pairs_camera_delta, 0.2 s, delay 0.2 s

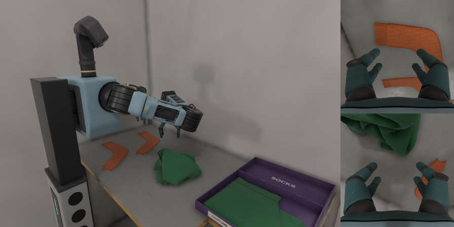R -2 121 1136, 3 96 27, -99 -1 13, 80, tips 19 -49 132, 19 47 133, -19 47 133, -19 -47 133. L -203 51 1462, 2 96 27, 65 19 -73, 75, tips 19 48 132, 19 -43 132, -19 -43 132, -19 43 132. Base. Camera 574, -3 -96 -27

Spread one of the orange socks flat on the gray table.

R: position x=-44 y=+7 z=+23 rotation rx=-0.2 ry=-17.7 rz=-4.9 grip=-8 thumb thumb_x=+0 thumb_y=+3 thumb_z=+0 index index_x=+0 index_y=+0 index_z=-1 middle middle_x=+0 middle_y=+0 middle_z=-1 ring ring_x=+0 ring_y=+0 ring_z=-1 | L: position x=-1 y=+10 z=+13 rotation rx=+0.0 ry=+1.2 rz=+0.3 grip=+2 thumb thumb_x=+0 thumb_y=-1 thumb_z=-1 index index_x=+0 index_y=-3 index_z=-1 middle middle_x=+0 middle_y=-3 middle_z=-1 ring ring_x=+0 ring_y=+3 ring_z=-1 | base forward=+0 left=+0 turn_left=+0.0
